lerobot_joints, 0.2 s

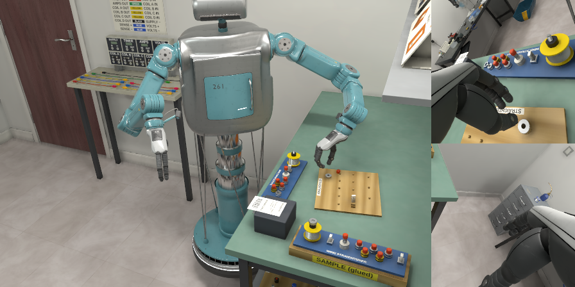R joints 31 35 -13 118 30 -96 26, 492 -283 1021, 0 0 -100, 100 0 0, 96, tips 15 -12 123, 21 106 124, 4 106 125. L joints 21 60 -27 97 94 -66 -63, 404 322 896, 0 -1 -100, -28 96 -1, 18, tips 15 -30 124, 24 -64 126, 6 -63 125. Torso joints 370. Base. Camera 1696 -190 1778, -87 6 -49, 12 99 -7
{"right_j1.pos": 30.7, "right_j2.pos": 34.9, "right_j3.pos": -13.1, "right_j4.pos": 118.4, "right_j5.pos": 30.5, "right_j6.pos": -96.2, "right_j7.pos": 26.0, "right_grip.pos": 100, "right_thumb_x.pos": 15.0, "right_thumb_y.pos": -12.0, "right_thumb_z.pos": 123.1, "right_index_x.pos": 21.2, "right_index_y.pos": 105.6, "right_index_z.pos": 124.3, "right_middle_x.pos": 4.0, "right_middle_y.pos": 106.3, "right_middle_z.pos": 125.3, "left_j1.pos": 21.1, "left_j2.pos": 60.3, "left_j3.pos": -27.0, "left_j4.pos": 97.2, "left_j5.pos": 93.5, "left_j6.pos": -66.1, "left_j7.pos": -62.8, "left_grip.pos": 19, "left_thumb_x.pos": 15.2, "left_thumb_y.pos": -30.5, "left_thumb_z.pos": 124.3, "left_index_x.pos": 24.1, "left_index_y.pos": -63.8, "left_index_z.pos": 125.7, "left_middle_x.pos": 6.4, "left_middle_y.pos": -63.1, "left_middle_z.pos": 125.1, "t1.pos": 370.1, "forward.pos": 0.0, "left.pos": 0.0, "turn_left.pos": 0.0}

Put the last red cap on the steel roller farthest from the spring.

{"right_j1.pos": 30.7, "right_j2.pos": 34.9, "right_j3.pos": -13.2, "right_j4.pos": 118.4, "right_j5.pos": 30.4, "right_j6.pos": -96.2, "right_j7.pos": 26.0, "right_grip.pos": 100, "right_thumb_x.pos": 15.0, "right_thumb_y.pos": -12.0, "right_thumb_z.pos": 123.1, "right_index_x.pos": 21.2, "right_index_y.pos": 105.6, "right_index_z.pos": 124.3, "right_middle_x.pos": 4.0, "right_middle_y.pos": 106.3, "right_middle_z.pos": 125.3, "left_j1.pos": 22.4, "left_j2.pos": 61.3, "left_j3.pos": -26.5, "left_j4.pos": 90.2, "left_j5.pos": 98.8, "left_j6.pos": -73.8, "left_j7.pos": -78.0, "left_grip.pos": 19, "left_thumb_x.pos": 15.4, "left_thumb_y.pos": -30.6, "left_thumb_z.pos": 124.3, "left_index_x.pos": 24.0, "left_index_y.pos": -63.3, "left_index_z.pos": 125.7, "left_middle_x.pos": 6.4, "left_middle_y.pos": -62.8, "left_middle_z.pos": 125.1, "t1.pos": 370.1, "forward.pos": 0.0, "left.pos": 0.1, "turn_left.pos": 0.0}
